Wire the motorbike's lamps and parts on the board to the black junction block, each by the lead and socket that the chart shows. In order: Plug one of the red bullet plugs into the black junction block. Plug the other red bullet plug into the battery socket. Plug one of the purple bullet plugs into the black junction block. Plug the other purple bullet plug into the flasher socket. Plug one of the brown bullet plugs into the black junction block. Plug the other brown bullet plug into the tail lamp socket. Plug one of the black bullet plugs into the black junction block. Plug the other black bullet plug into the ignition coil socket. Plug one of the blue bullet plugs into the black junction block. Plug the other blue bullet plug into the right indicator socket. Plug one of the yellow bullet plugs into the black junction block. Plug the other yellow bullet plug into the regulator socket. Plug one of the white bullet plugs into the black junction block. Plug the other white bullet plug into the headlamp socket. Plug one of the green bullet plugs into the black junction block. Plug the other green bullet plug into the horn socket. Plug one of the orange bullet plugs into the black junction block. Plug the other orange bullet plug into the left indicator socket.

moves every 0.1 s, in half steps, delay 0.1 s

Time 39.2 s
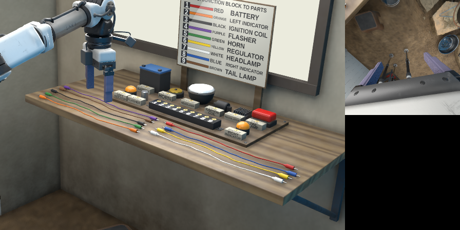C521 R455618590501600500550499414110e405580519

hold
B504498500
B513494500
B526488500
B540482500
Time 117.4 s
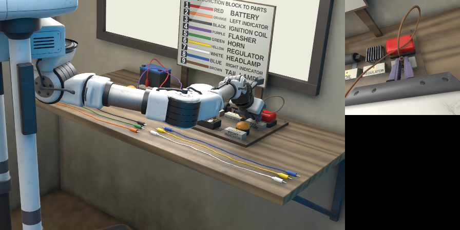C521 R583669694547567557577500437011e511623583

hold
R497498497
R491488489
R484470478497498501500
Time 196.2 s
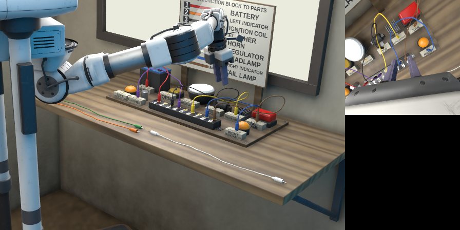C521 R548638694521597512548500413028e508584602

R437496461489530528500
R437498461491530529500
R439494461491530529500
R438496463493530529500
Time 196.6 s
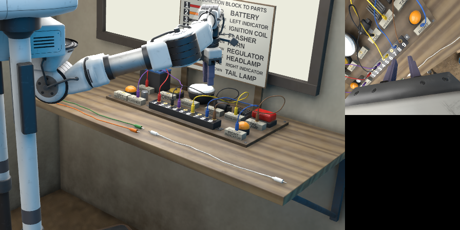C521 R535637686504600502529501404028e509586599

R439496461495532530500e499504470
R439498461496532530500e498504461
R440496464496530530500e498508460
R443504469498530531500e499516458
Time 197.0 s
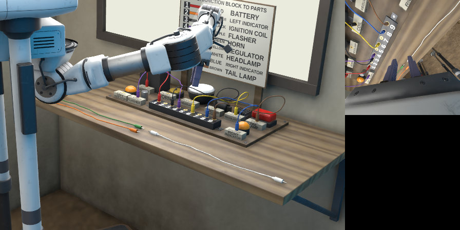C521 R523636679484599499507501400028e509586593

R445510474501530530500
R450520480503530530500
R452526485505530529500
R456536492507530530500
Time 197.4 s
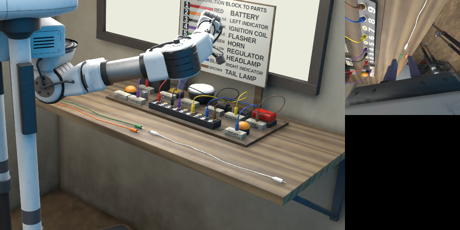C521 R511638673465593505486500401028e509591584

R459542497507530530500
R463552503508530528500
R466558508510530526500e495558458
R468562508513530525500
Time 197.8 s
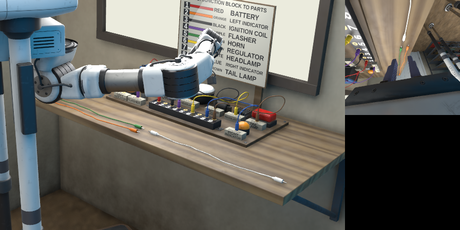C521 R503646672449584519466501406028e509602575

R468566507513530525500
R470574501513530525500
R472578497514528521500e473578447
R477568493512522516500
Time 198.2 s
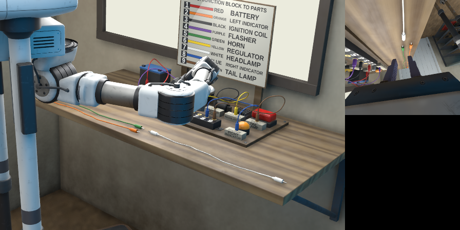C521 R496660674441572538446501416028e506616566

R482550492507514511500
R491528495504508506500
R496512499
hold
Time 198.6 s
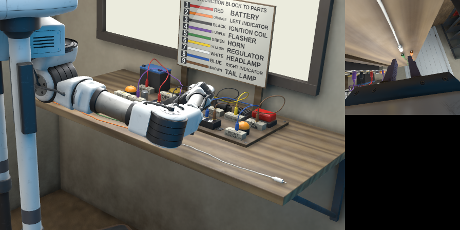C521 R492671672440564549437501422028e501627558

hold
R500510500500500500491
R500520500
R500528500
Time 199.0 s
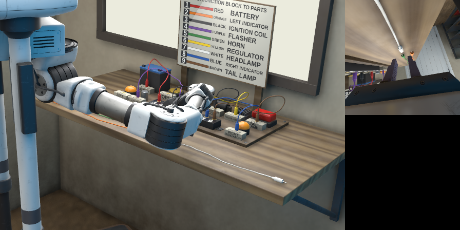C521 R492672673441564549437501423028e501627558

R500528500
R500524500
R500518500
R500510500
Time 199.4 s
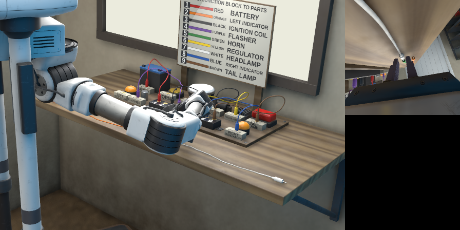C521 R492677673440563549437501423019e501630559

R500506500
hold
R500500500500500500480
hold
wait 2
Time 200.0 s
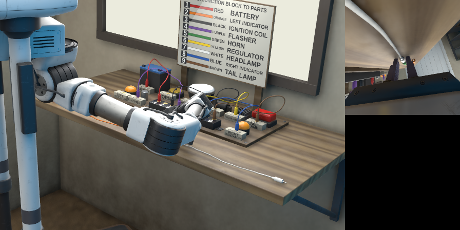C521 R492678673440563549437501423020e501631559

hold
hold
hold
hold
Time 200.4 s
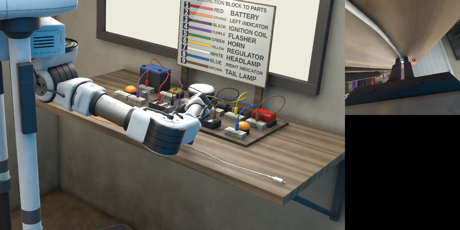C521 R492678673440563549437501423009e501631559

hold
hold
R500488500497496497500
R502474501494492494500
R504456501491486489500e523444526
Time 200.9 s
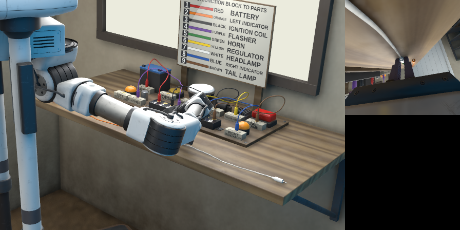C521 R492678673440564549437501422010e501630559

R509446499490480484500
R515448492488476479500
R523458488487474477500
R528466486487472477500
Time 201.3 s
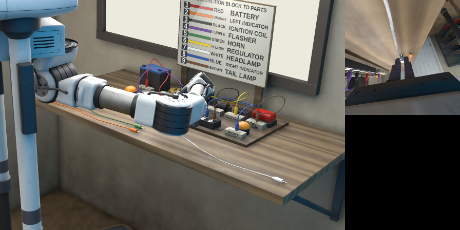C521 R494668672443573536448501415010e505618565

R530468485489472475500
R529470482490472474500
R526468483490472474500
R526470485492472474500e502444526
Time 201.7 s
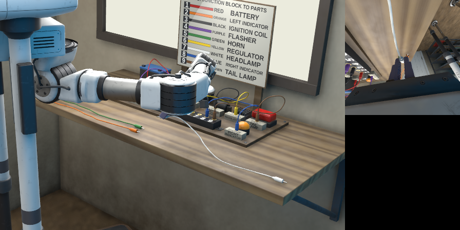C521 R500661669451585519465501406010e508607571

R526472490494472473500
R527478496494472473500
R524480504494472473500
R523486512497472472500
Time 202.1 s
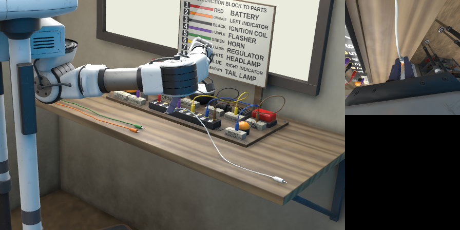C521 R505656667466594506485501401010e508597575

R526488517499472470500
R524492524501472471500
R524496531502472473500
R522500537502472473500
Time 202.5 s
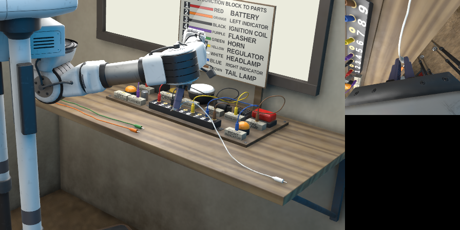C521 R510653670485599499505500400010e508592581

R524500537505472472500e501480530
R522500537507472471500
R522500535507472471500
R522502535509474473500
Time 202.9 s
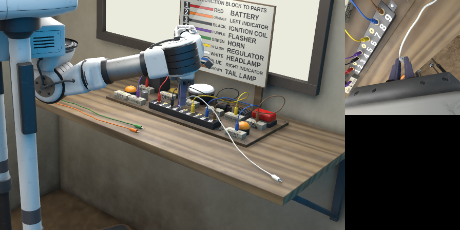C521 R515653677504600501525500403010e509588587

R522502535511472474500
R521502534511472474500
R521500534512472475500e498496499
R522500535514472475500
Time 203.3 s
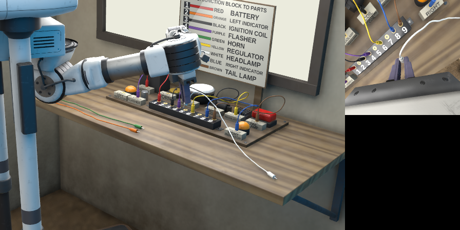C521 R520653684521597510543500410010e509588589

R523502533516472476500
R524504531516474478500
R524504531518474478500
R524504531519472479500
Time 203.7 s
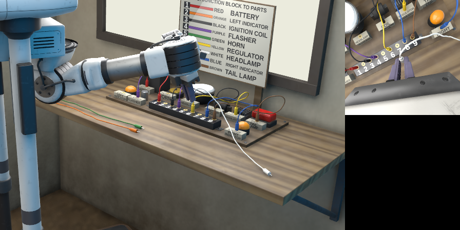C521 R524654691534591525560499420010e509589588

R524504531519472479500e502522475
R524514531519476481500e504528482
R524526531515480486500e506536487
R520536523509488492500e507536498
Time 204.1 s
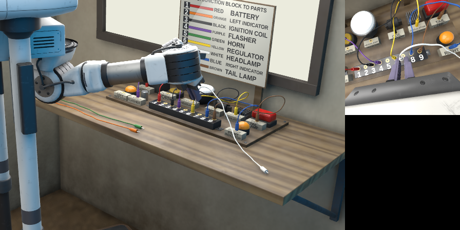C521 R529655698540581543574499432010e510594584

R514534515505494497500e506530508
R506522508e504518508
Re501506503
R500502500
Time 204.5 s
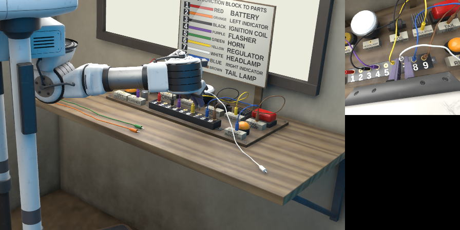C521 R532661701540578549578500437010e511600584

hold
hold
R501500498501500498500
R501504498504500495500
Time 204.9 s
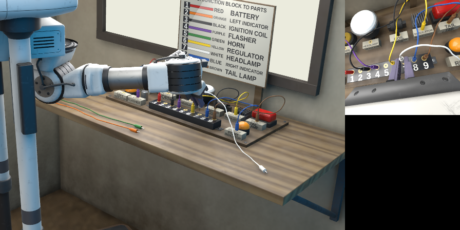C521 R532662701540578549578500437010e511600584

R501508498506500494500
R500510500508500494500
R502510501508500496500
R499510502505500497500
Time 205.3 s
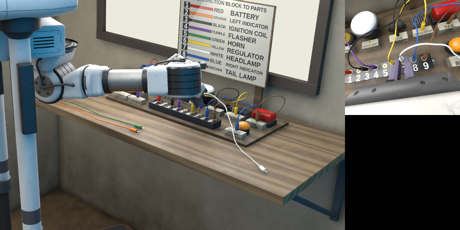C521 R532663701543574552578499437010e511603583

R500512500
R500512500
R500512500
R500514500
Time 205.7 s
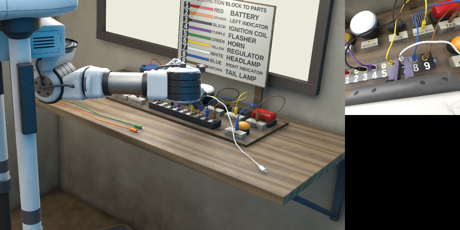C521 R532665701544573553578500437010e511606582

R500516500e501506503
R500518500e501500504
R500518500e501506503
R500520500e501508503
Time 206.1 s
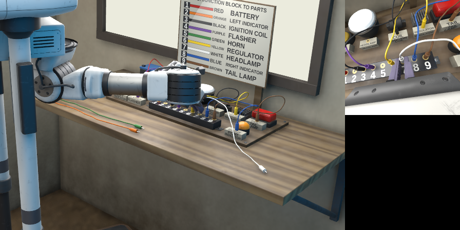C521 R532667701544572554578500437010e511606582

R500524500
R502526501
hold
R500516500
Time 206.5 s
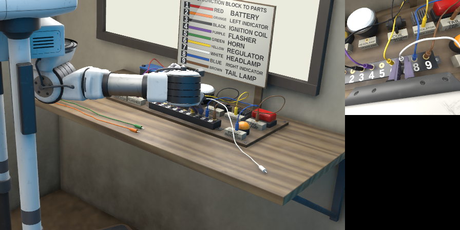C521 R532668701544571554578500437010e511608582

R500512500
R500506500
R500502500
R500498500
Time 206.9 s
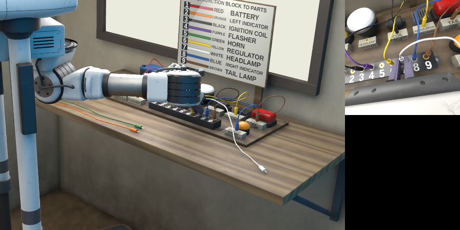C521 R532668701544572554578500437010e511608582

hold
hold
R500498500500500500513
hold
hold
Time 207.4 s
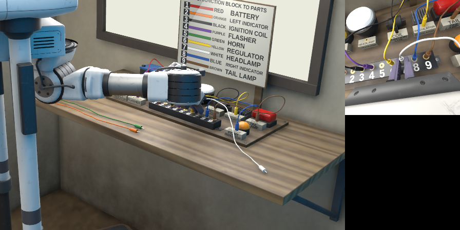C521 R532668701544573553578500437010e511607582

hold
hold
hold
R499496497
R491486489
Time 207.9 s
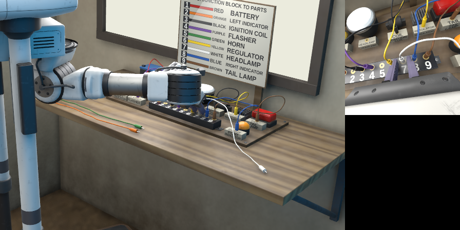C521 R532668701544573553578500437023e511607582

R485472476497498501500
R483458456492494506500
R486454439484490512500e476426452
R496460429476484515500
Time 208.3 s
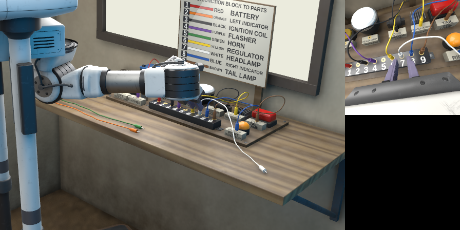C521 R529661695540575552579499439023e509602578

R504468428473480519500
R511472428470480520500
R511474426469480519500
R511474428467478519500
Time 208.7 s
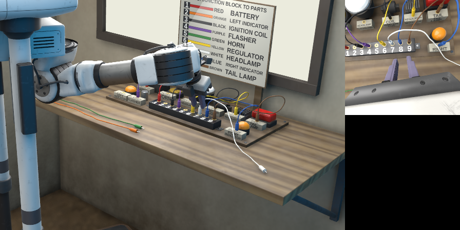C521 R530655680525588540586499450023e504590570

R513474428467478519500e490478492
R517476430467478517500e493476502
R520480431466478514505e499486508
R525488435467478512500e510512514
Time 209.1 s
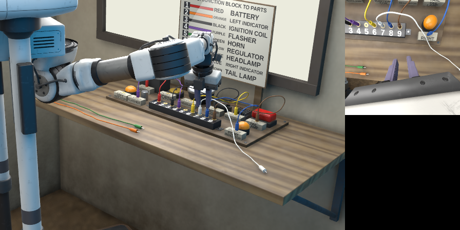C521 R533650665509597521593499464023e502585567

R531496437465480512500e514516521
R539502439463480509500e514506530
R544506441464480507500e511492537
R548510444464478507500e512492542
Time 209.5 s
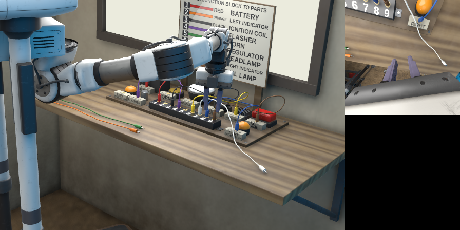C521 R539649653500600498598500478028e504587571

R551514445462478507500e512494546
R553514448463480503500e512496546
R553514448464480501500e511498544
R553514446464478501500e512502542
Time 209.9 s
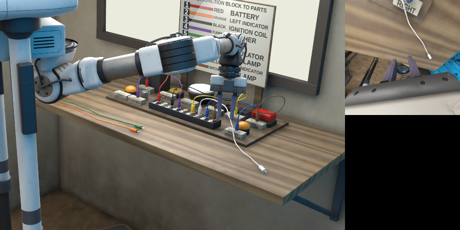C521 R549652642498596473600500492028e506585579

R553514448462478500500e510504541
R553516448463480498500e509504539
R552516450463480496500
R553514448464478495500
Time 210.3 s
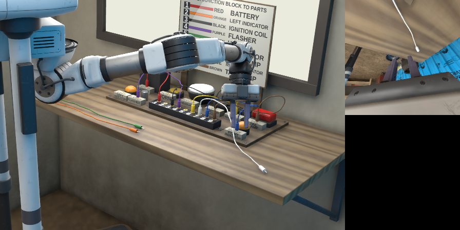C521 R560655631503586449600501507028e508586587

R552516450465478493500
R550522449465478493500
R545532452465480493500e507516523
R540550456467480491500e508524521
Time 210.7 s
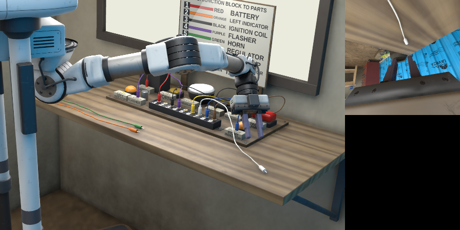C521 R570658620515571431598501522028e509589593

R531560464471482491500e509532518
R519558473480486491500e508530513
R511540485487490494500e506522508
R504522493
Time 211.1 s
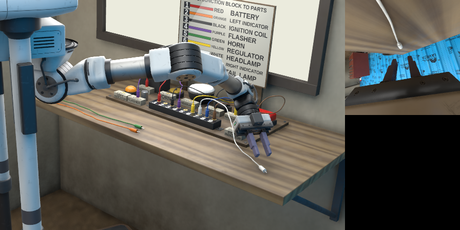C521 R576669613526556422595500532028e511594596

R501506498498498499500
hold
R500500500
R500504500500500500491
R500514500
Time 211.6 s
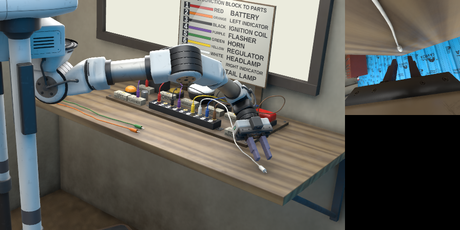C521 R576671613528555421594500533028e512596597

R500522500
R500528500
R500526500
R500522500
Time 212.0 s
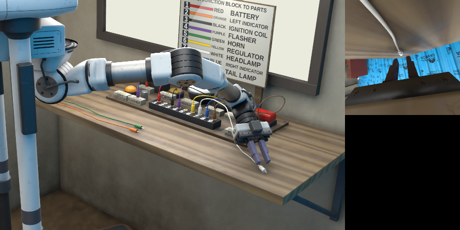C521 R576674613528555421594500533019e512598597

R500516500
R500512500
hold
hold
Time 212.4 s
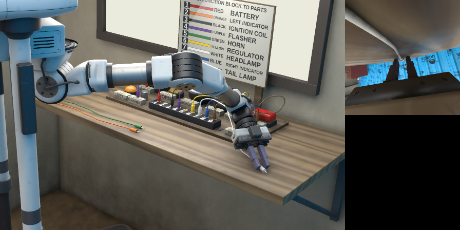C521 R576678613528555421594500533019e512601597

R500500500500500500480
hold
hold
hold
hold
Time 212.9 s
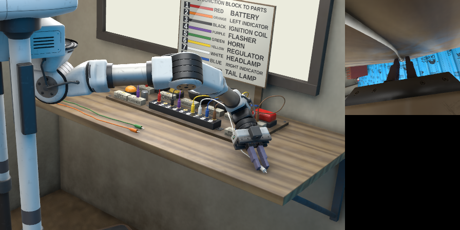C521 R576678613528555421594500533011e512601598

hold
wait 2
R499484504502502501500
R497464510504504501500
R494438517510506503500e493460496
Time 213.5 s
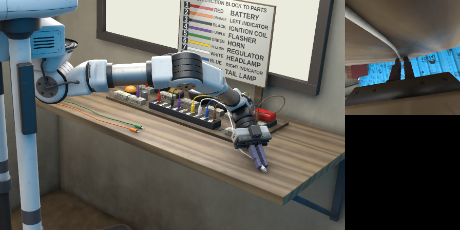C521 R576676613527556421595500533010e512601597

R491422529513510504500e490452499
R483414551519514506500e491454510
R477420572525518508500e492466518
R470426587529520507500e494474525
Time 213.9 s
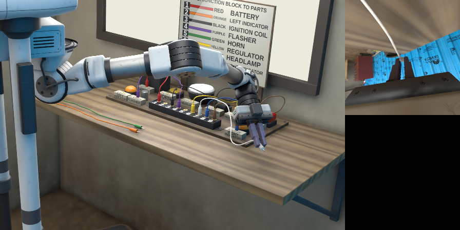C521 R573661621519565426597500525010e511592597

R468430593532520506500e493474529
R467430594532520504500
R467428594532522504500
R465430594532522504500
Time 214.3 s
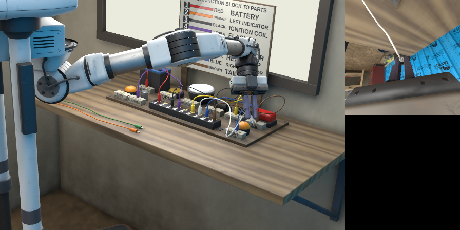C521 R567646640507580441599500511010e509587603

R465432596535522503500e492480531
R465432596535522501500e490476530
R464432598534522498500e489478528
R462442599534522498500e490484524
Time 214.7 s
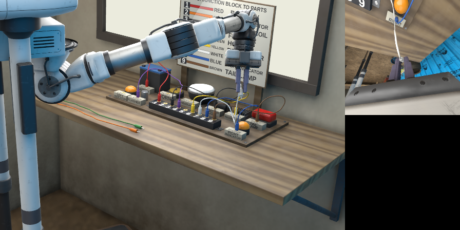C521 R560632659498592461600500496010e508583610

R461454601535522497500e491486520
R461466601535522495500e494490513
R460476603534522492500e496494511
R458490604534524492500e498498506
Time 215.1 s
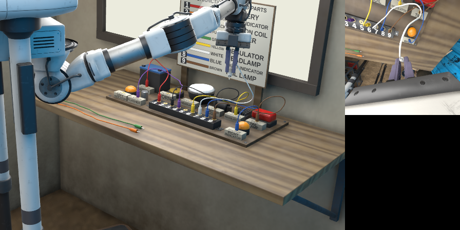C521 R552623680497599485598499480010e506580614

R455502605534524492500e501502504
R455512607535522490500
R454520609533522488500e509528505
R454526609533522488500
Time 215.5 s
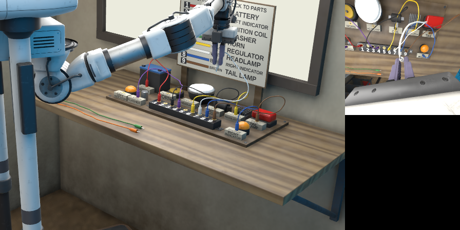C521 R543623702504600508593499464010e506580616

R452530610532522485500
R452530609531522483500
R450530608531522483500e496506532
R454540603531522483500e494506532
